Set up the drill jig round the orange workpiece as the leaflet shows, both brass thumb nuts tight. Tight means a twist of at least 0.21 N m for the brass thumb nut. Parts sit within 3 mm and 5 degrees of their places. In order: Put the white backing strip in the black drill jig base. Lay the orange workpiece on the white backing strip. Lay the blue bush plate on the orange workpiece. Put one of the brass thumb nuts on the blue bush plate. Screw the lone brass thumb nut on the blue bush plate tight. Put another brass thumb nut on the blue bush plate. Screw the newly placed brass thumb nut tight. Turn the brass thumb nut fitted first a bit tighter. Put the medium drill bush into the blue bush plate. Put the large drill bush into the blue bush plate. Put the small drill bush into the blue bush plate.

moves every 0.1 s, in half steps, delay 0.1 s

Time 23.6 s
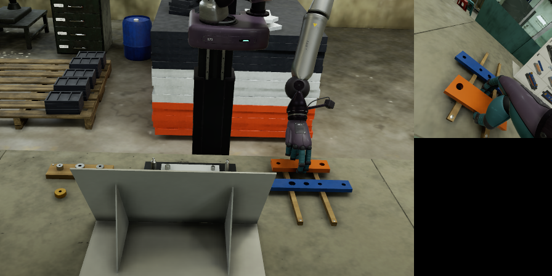C530 R582680540500600499502499400045t515518624i524577626m506577625r491541557l479540552e597558620

R455400496500544500500
R429418493500572500500r500501499l500501500
R407448489501596499500
R397474488501608499500
R394490488500612500500
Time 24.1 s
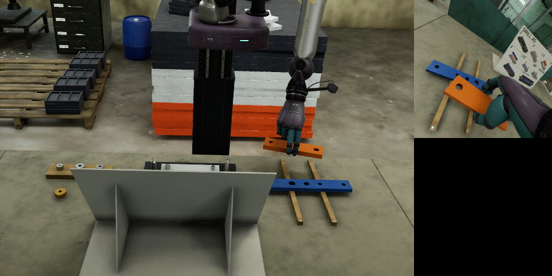C530 R570664539500600499460499408045t515517624i524577626m506577625r490543556l478542551e591543617

R393496486500612500500e480514444
R394498488500612500500e473520432
R393498486500612500500e465522420
R393498486501612501500
R393498486501612501500
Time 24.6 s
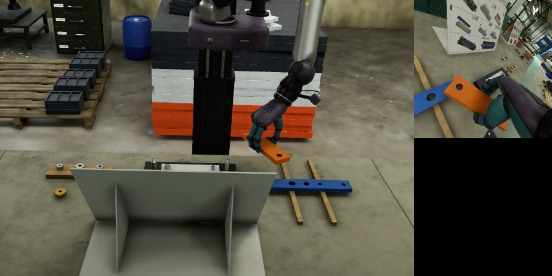C530 R548664536500600499406500465045t515517624i524577626m506577625r490543556l478542551e586546604

R394498488501612501500
R393498486500612500500
R393498486500612500500
R393498486501612499500
R394498488501612499500
